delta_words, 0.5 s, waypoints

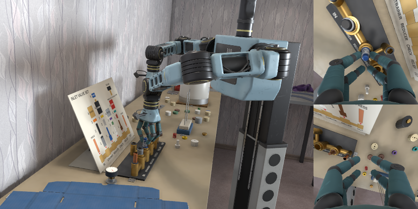R -3 347 1435, 0 100 0, -12 0 99, 23, tips 19 -20 131, 19 20 131, -19 20 131, -19 -20 131. L -2 452 1161, 0 100 0, -73 0 68, 14, tips 18 15 131, 19 -16 131, -19 -9 129, -19 11 129. Base. Camera 1348, 2 25 97, 100 -7 0

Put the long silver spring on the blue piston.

R left 19 down 9 away 56 cw 30 open 8t500496500i500503500m500503500r500497500 L right 1 up 3 open 10t500507500i500493500m500494500r500506500
